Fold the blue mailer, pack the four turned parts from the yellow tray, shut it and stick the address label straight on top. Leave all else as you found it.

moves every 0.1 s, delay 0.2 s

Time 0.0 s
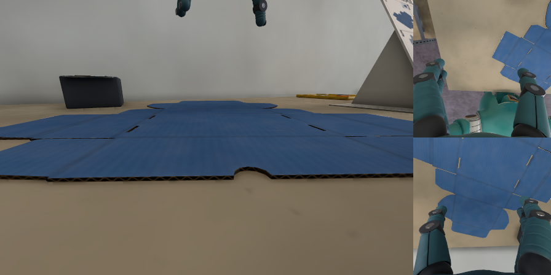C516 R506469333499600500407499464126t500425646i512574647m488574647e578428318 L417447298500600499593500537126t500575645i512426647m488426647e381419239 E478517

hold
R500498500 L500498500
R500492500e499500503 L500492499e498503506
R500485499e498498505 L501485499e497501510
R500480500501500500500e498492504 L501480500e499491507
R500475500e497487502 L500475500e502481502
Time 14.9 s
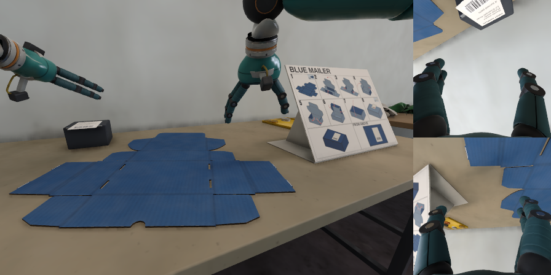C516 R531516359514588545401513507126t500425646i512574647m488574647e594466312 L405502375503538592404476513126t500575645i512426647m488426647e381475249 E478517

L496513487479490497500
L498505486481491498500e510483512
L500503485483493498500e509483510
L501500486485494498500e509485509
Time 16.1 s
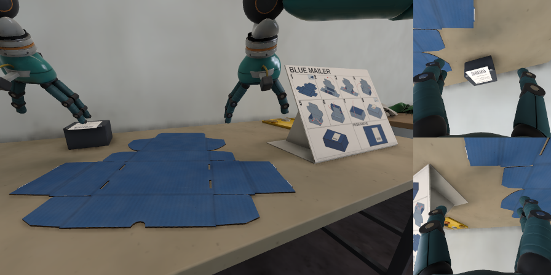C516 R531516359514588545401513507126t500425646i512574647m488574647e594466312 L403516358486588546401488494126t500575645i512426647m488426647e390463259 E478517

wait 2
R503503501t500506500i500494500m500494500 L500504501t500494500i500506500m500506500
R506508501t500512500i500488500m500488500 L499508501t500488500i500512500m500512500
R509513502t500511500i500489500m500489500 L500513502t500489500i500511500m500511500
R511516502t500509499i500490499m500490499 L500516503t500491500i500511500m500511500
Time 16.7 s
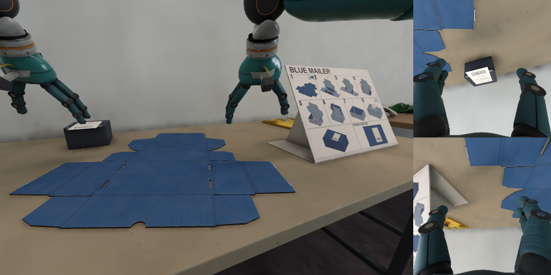C516 R531517360514588545401512507124t500429646i512570647m488570647e595466311 L403517358486588545401488494124t500571646i512430647m488430647e390463259 E478517

R512518503t500507500i500491500m500491500 L500518504t500493500i500509500m500509500
R513518502t500506500i500496500m500496500 L499517504t500494500i500504500m500504500
R513518502t500501500i500498500m500498500 L500517503i500499500m500499500
R512517502t500506501i500491500m500491500 L500517503499500500500t500498501i500505500m500505500
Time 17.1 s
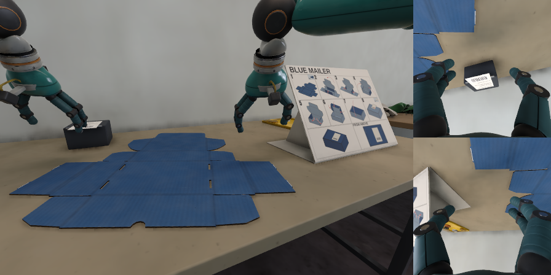C516 R536524361514588545401513507098t500441646i512556647m488556647e598468309 L403524360486588545401488494098t500559646i512444647m488444647e391467260 E478517

R510515502t500501500i500498500m500498500 L500515503t500502500i500502500m500502500
R509512502t500504500i500497500m500497500 L500513503t500497500i500503500m500503500
R505507501t500500499i500503500m500503500 L500509502t500484499i500511500m500511500
Lt500497500i500502500m500502500
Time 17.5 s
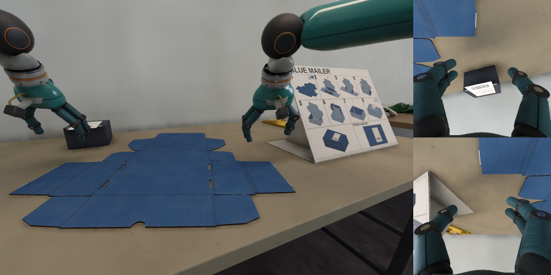C516 R541531361514588545401513507089t500445646i512552647m488552647e601470307 L403531361486589544401488494094t500557646i512446647m488446647e393470262 E478517

L499500500t500503499i500497499m500497499
hold
Li500496500m500496500
hold
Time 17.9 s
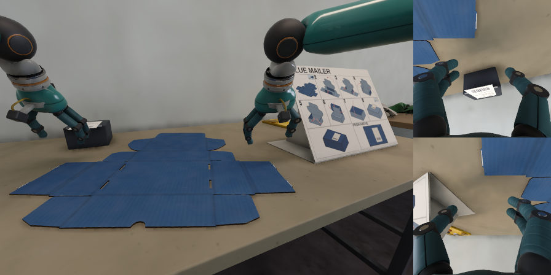C516 R542532362514588545401513507091t500445645i512554647m488554647e602470306 L403532361486589544401488494087t500553646i512448647m488448647e394472262 E478517

R500510500 L500508500
R501526502 L501523501e504509503
R502533502 L502531501e505512503
R501527500 L501526500
